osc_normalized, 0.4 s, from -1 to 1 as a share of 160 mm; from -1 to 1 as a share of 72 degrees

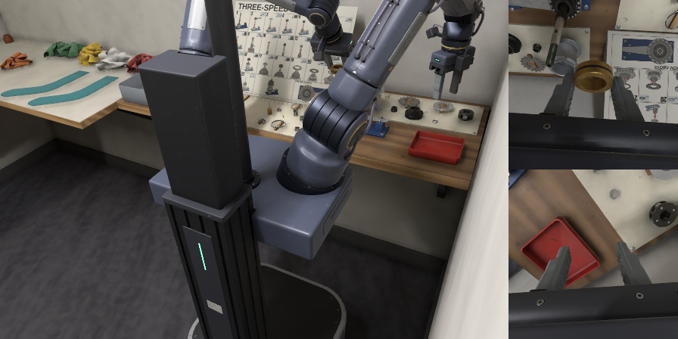R 473 -370 978, 0 0 -100, 84 -54 0, 53. L 427 -70 1035, 50 -2 -87, 4 100 0, 42. Base. Camera -661 -476 1501, 67 46 -58, 51 -86 -9

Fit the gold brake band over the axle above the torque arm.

[0.000, -0.002, -0.001, 0.000, 0.000, 0.000, 0.04, -0.018, -0.275, 0.052, -0.002, -0.003, 0.029, 0.41, 0.000, 0.000, 0.000]
